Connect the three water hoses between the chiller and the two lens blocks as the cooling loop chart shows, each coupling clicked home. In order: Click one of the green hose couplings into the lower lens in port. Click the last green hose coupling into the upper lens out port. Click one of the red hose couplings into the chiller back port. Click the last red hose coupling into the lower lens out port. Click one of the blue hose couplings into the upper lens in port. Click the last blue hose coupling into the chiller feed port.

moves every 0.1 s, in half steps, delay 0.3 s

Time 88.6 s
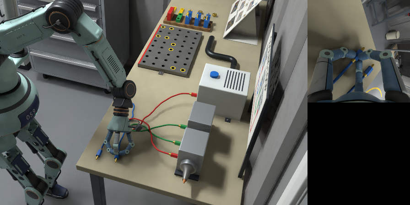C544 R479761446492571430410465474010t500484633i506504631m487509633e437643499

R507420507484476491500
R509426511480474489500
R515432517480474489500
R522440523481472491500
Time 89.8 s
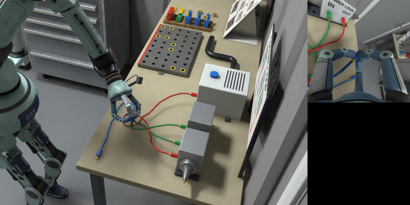C544 R494725459546551427431469435011t500484633i507505631m486508633e417620508

R554508551500464503500i498499499
R555512552500464506500
R557516554499464507500m506494495
R558524555500464508500
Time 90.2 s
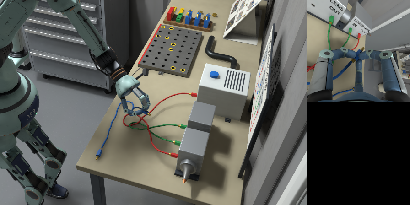C544 R506725471563551442451467419011t500483633i507504632m486508633e418620510

R559530554499464510500
R565540551499466513500
R568550545500468514500
R562562528499474513500
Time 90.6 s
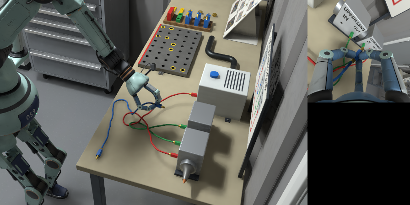C544 R521729484574555461479464409011t500484632i507504632m486508633e424625510

R553568509497482509500
R541558498499490504500
R532540492499496501500
R524522492
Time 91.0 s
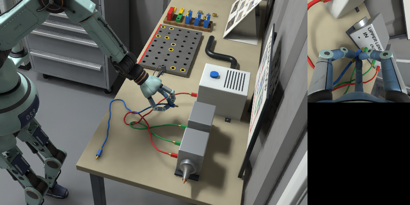C544 R534741493575562476502462408011t500484632i507504632m486508633e434636510

R517510494t500504498i499499500m504495496
R510504495
R506500497
R503500500m505495496
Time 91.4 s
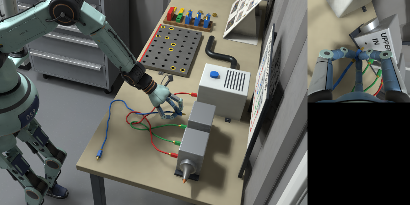C544 R540749491574563478505461408011t500484632i507504632m486508633e438643509

hold
hold
hold
R506502497500502503500
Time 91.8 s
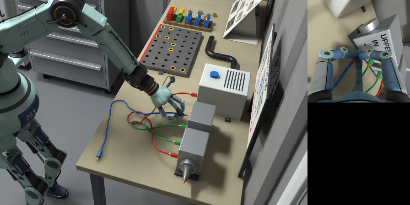C544 R542749491574563478505461408011t500483632i507504632m486508633e438643508

R511502494503504506500
R513502495503504508500
R513500495502504507500
R511500500
R508500500
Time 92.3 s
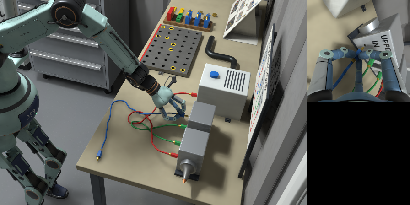C544 R543750490572565477505462408011t500483632i507504632m486508633e439645508

R508500497
R507500496
R506500497497502492500
R501500499494502480500
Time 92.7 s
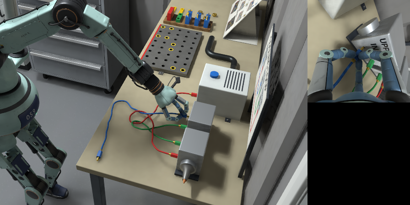C544 R545750490570567476504463407011t500484632i507504632m486508633e440646508

R500500500492500473500
R501500501494498475500
R501500501495500482500t500503498i498499498m503497497
Rt500502499i499500499m503497498
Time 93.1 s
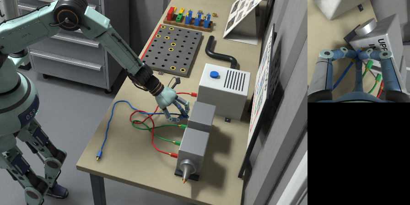C544 R546750489576560474500460408011t500484632i507504632m486508633e441647509

R501500499500500497500t500503498i499500498
R501498499i500500499
hold
Rm505496497
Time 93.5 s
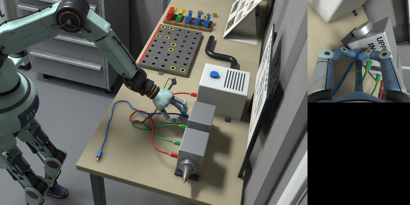C544 R546749490582550473496457410010t500483632i505503631m486508633e442649509

Rt500505497i498499498m507495495
Rt500509495i493496495m512492491
R504500498t500513491i488493490m517489486
R507500498
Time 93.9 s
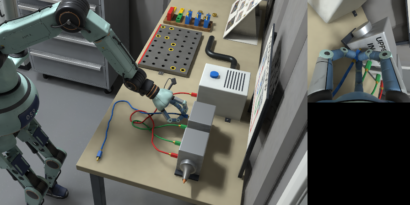C544 R546749489582550473496458409010t500484632i505503630m486509633e442648509

R510498495
R514498494m518489485
R515498493499500499500t500514490i490495492
R514498494i491495494
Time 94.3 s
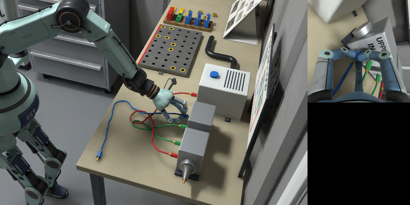C544 R546749489582550473496458409009t500484633i504502629m486508633e442649509

R508498497
Ri493496496
hold
hold
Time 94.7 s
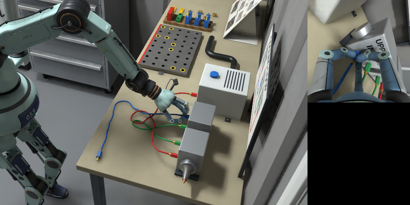C544 R548749489582550473496457410008t500483633i502501627m485508633e442650509

Rt500507495i496498498m510494493
R506498497t500499500i499500500m501500500
R504498498t500498500i502501500m498501500
R501500499t500496500i504502501m496502500
R493504502498500496500
R486508503497498494500t500499500i507504502m498501500
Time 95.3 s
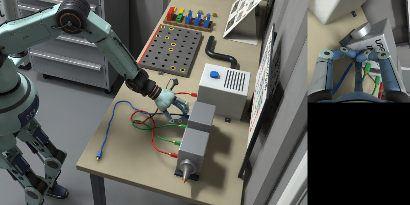C544 R548749489582550473496457410008t500483633i502501627m485508633e442650509

R485510505497496492500t500501500i508505503m501500500
R486510506497496492500t500507500i500501505m505498500
R486512506497498492500i500500504
R486510506497498492500t500506499i498499502m505497499
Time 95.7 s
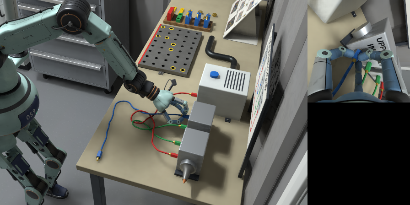C544 R546750489584547473496456410017t500480633i507504628m482510633e442650509

R492508503t500505500i501500500m505497500
Rt500505500m505497500
Rt500504500m504498500
Rt500500499i497498498m501499499
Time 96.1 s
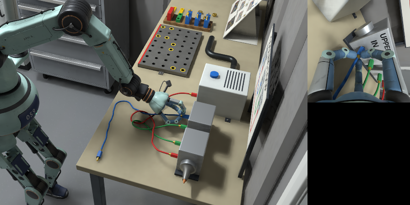C544 R544751490588541474494455411011t500488633i511507634m488507633e443652509

R503502500t500504496i491495494m506496495
Rt500505497i490494494m507496495
Rt500504498i493496496m505497497
Rm505497497
R501502499
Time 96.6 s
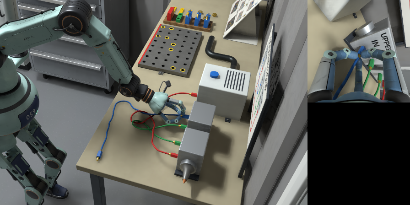C544 R544752490588541474494455411008t500490632i512507634m490506633e443652509

R503498497
R503494497
R508494497
R513496495t500504497i492495495m506496496
R517498494i492495495m507496496
R520498494t500505497i491495494m508496495
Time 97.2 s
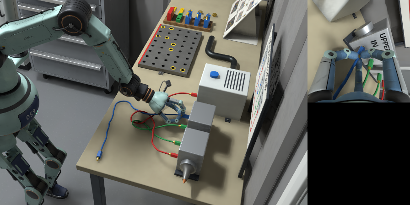C544 R544751490587541474495455411007t500490632i511506633m489506632e443651509

R524500492
R528500491t500507497i490495494m509496495
R532502489i490494494m510495495
R534502488t500508497i489494493m511495494
